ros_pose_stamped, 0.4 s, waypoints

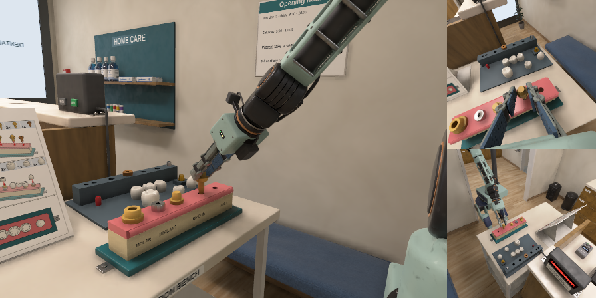R 487 -218 132, 70 -22 -68, -29 -96 1, 28. Camera 130 314 315, 49 -85 -20, -86 -50 4
pose: {position: {x: 0.4866, y: -0.2179, z: 0.1323}, orientation: {x: 0.908, y: -0.135, z: 0.392, w: 0.061}}
gripper: {position: 0.0282}

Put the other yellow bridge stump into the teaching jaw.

pose: {position: {x: 0.4861, y: -0.2170, z: 0.1029}, orientation: {x: 0.908, y: -0.135, z: 0.392, w: 0.062}}
gripper: {position: 0.0003}
